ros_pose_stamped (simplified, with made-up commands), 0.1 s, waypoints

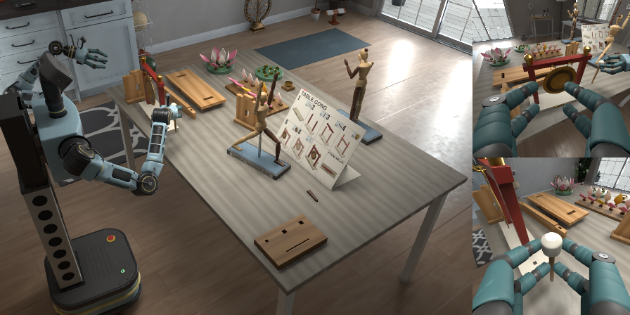R 551 88 183, 49 76 -43, 84 -54 0, 22, tips 19 -19 131, 19 20 131, -19 10 128, -19 -9 128. L 332 439 331, 89 -27 -38, -29 -96 0, 34, tips 18 25 131, 19 -25 131, -19 -25 131, -19 25 131. Base. Camera 20 -1583 1266, 36 70 -62, 89 -45 1
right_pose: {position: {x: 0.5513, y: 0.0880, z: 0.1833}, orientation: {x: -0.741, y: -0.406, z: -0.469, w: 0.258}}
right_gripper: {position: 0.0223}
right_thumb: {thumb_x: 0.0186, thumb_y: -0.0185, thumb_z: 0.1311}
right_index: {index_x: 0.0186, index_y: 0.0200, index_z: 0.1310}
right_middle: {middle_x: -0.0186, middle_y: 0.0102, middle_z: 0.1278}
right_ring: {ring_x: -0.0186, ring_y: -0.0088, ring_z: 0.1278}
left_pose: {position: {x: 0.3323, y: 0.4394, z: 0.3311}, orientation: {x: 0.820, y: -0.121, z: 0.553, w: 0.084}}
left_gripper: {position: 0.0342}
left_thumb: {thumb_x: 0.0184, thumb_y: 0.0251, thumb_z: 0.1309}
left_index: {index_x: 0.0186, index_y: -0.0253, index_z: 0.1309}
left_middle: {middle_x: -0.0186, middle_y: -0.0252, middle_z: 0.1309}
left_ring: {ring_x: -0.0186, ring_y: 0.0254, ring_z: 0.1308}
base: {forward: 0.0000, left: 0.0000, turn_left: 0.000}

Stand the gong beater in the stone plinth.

right_pose: {position: {x: 0.5497, y: 0.1579, z: 0.1681}, orientation: {x: -0.723, y: -0.432, z: -0.462, w: 0.277}}
right_gripper: {position: 0.0080}
right_thumb: {thumb_x: 0.0185, thumb_y: -0.0151, thumb_z: 0.1301}
right_index: {index_x: 0.0186, index_y: 0.0146, index_z: 0.1300}
right_middle: {middle_x: -0.0186, middle_y: 0.0170, middle_z: 0.1301}
right_ring: {ring_x: -0.0186, ring_y: -0.0154, ring_z: 0.1300}
left_pose: {position: {x: 0.3324, y: 0.4390, z: 0.3312}, orientation: {x: 0.820, y: -0.122, z: 0.553, w: 0.084}}
left_gripper: {position: 0.0346}
left_index: {index_x: 0.0186, index_y: -0.0252, index_z: 0.1309}
left_middle: {middle_x: -0.0186, middle_y: -0.0251, middle_z: 0.1309}
left_ring: {ring_x: -0.0186, ring_y: 0.0255, ring_z: 0.1307}
base: {forward: -0.0001, left: 0.0001, turn_left: 0.000}
